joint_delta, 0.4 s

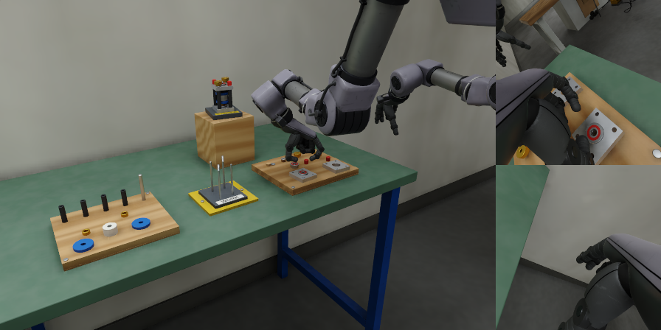R joints 20 0 75 163 55 -172, 612 -204 945, 4 -22 -97, 99 -12 7, 96, tips 15 -12 123, 26 105 124, 5 106 125, -16 106 122, -40 102 103. L joints 19 1 76 38 -97 -86, 472 177 918, -4 0 -100, 1 100 0, 20, tips 16 -22 108, 23 -71 109, 5 -44 73, -11 -40 65, -27 -38 59. Torso joints 644. Base. Camera -494 620 1365, 88 -25 -40, -28 -96 -3

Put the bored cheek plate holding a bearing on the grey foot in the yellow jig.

L501501499501499500514t499512513i501485514m500500501r500500500l500500501 B500500500
